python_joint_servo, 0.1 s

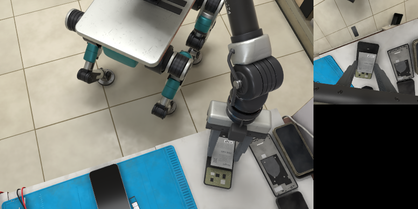R joints -49 62 -3 61 -9 44 38, 528 501 34, 27 7 -96, -27 96 0, 55. Torso joints 163. Camera 780 444 814, -34 -18 -92, -45 89 0
arm.servo_j([-0.858, 1.076, -0.048, 1.061, -0.154, 0.775, 0.660])
arm.gripper.move(0.055)
torso.move(0.163)

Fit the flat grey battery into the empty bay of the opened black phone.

arm.servo_j([-0.859, 1.090, -0.049, 1.060, -0.154, 0.760, 0.662])
arm.gripper.move(0.046)
